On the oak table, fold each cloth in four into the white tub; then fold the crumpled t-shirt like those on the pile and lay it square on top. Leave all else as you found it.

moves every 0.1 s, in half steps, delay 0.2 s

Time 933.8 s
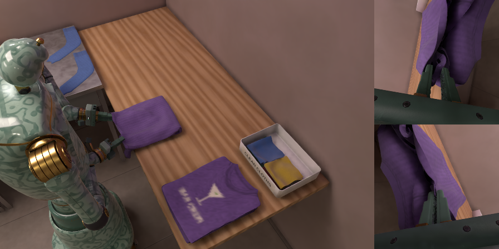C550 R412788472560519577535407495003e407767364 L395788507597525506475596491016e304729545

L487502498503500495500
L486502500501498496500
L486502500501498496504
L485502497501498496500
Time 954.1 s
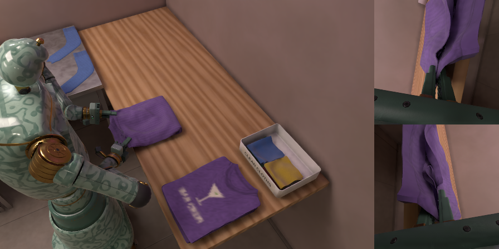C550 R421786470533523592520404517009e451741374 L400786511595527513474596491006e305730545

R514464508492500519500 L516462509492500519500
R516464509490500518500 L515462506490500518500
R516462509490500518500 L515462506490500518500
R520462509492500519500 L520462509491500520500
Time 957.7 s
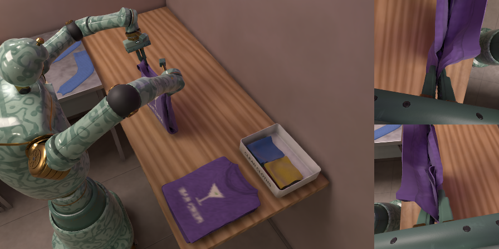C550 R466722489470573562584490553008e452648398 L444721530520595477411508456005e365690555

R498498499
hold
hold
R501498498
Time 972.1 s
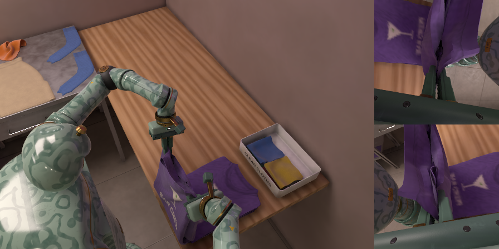C550 R496724361459571556587512548008e510667260 L476721403498594467409485462005e422685465

R526514511499498504500 L520514509500498503500
R525514510 L522514510499498504500
R524516512499500502500 L522518510
R522520510 L520520509499498502500
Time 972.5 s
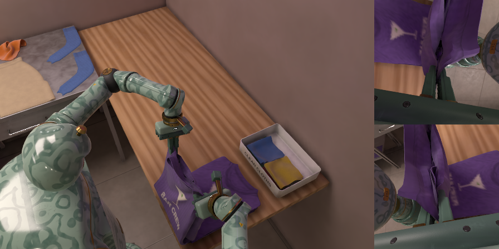C550 R501727364456571555586515549008e512669265 L482725406497594466410483461005e424687464

R520522509499498502500 L519520508
R520520509 L519520508
R523520509 L519522508500498500500
R522520510 L520522509
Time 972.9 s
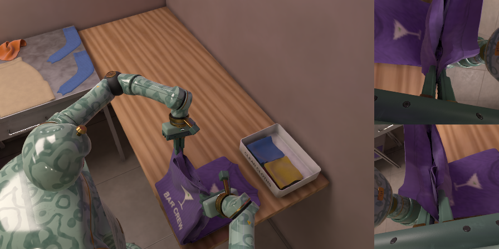C550 R506731366454571554585517550008e514672269 L486729408495594465411480460005e427690462

R522520510500500500500 L520522509499498502500
R520522509499500502500 L520520509
R520522509 L518522510
R520522509500498500500 L518522510500498500500
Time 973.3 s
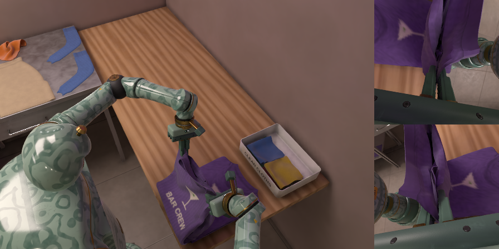C550 R511735368454570554585517550008e516675273 L490734409495593465411480459005e429693461

R520520509500498500500 L516522509
R519522508 L517522507499498502500
R519522508499500502500 L519522508
R520522509 L519522508
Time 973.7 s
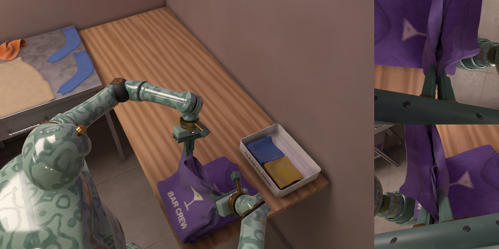C550 R516741370452570553584518551008e517678277 L495739412495593464411479458005e431696459

R520522509 L518522510
R518520510500498500500 L516520509499498502500
R510512507 L509512504
R503504502
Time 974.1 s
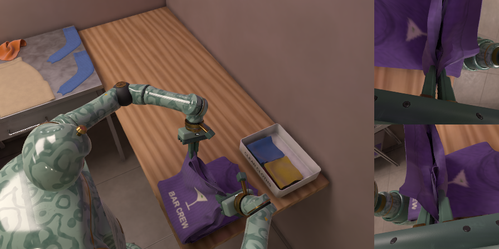C550 R520746372452570552584519551008e519682281 L499744414494593464412478458005e434699457

hold
L497498500
hold
hold
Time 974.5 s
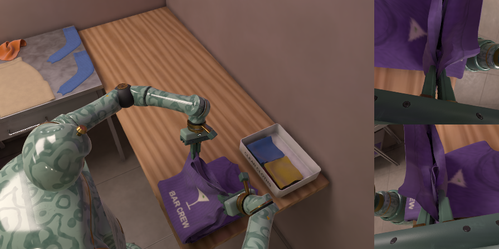C550 R522748373451570552583520552008e519683283 L500746414494593463412478457005e434700456

L500500500
hold
hold
hold
R498498499
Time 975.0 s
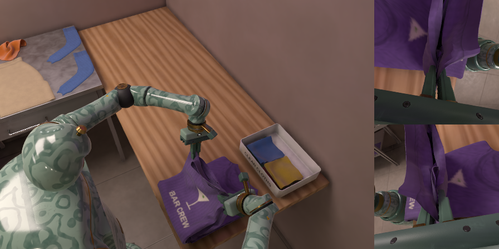C550 R522748373451570552583519552008e519683283 L500746414494593463412478457005e434700456

R497498498 L496498499 B501500500
R492498497 L492498497 B503500500
R491500496 L491500496 B505499500
R489500495 L487500494 B506499500
R484498491 L484500491 B508500500
R480498491 L480498491 B510500500
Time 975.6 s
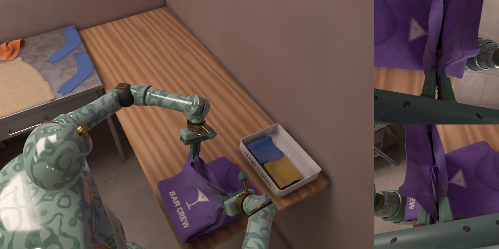C550 R521747373451570552583519552008e520683283 L500746415494593464412478457005e435700457

R477500491 L477498491 B512500500
R476500488 L476500488 B513499500
R476500486 L473500486 B514499499
R471498485 L470498487 B515499499
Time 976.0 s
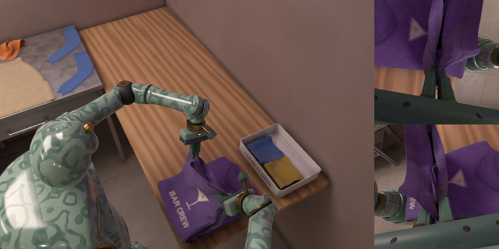C550 R521747373451570552583519552008e523682282 L500746415495593464412478457005e436700461

R470498487 L469498485 B516500500
R472498488 L469500488 B516500500
R468500487e496490485 L469500485 B517499499
R469500485 L469498485 B517499499
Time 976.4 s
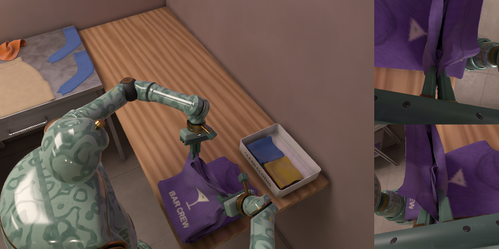C550 R521747373451570552583519552008e528681280 L500746414495593464412478457005e438700466

R470498484 L470498484 B517499500
R470498487 L470498487 B516500500
R470498487 L469500485 B515500500
R472500488 L472500488 B514499500
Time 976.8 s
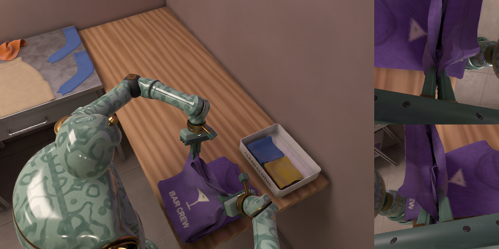C550 R522748373451570552583519552008e533679279 L500746414495593464412478457005e441701471

R475500487 L475500490 B513499500
R479500488 L478498490 B512500499
R481498492 L480498491 B511500499
R482498495 L481498492 B509500500
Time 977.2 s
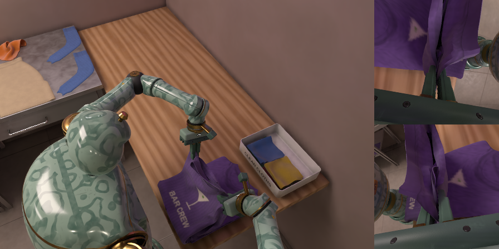C550 R521748373451570552583519552008e538679279 L500746414495593464412478457005e444701475

R487500494 L487500494 B507499500
R489498495 L489500495 B505499500
R493498495
hold
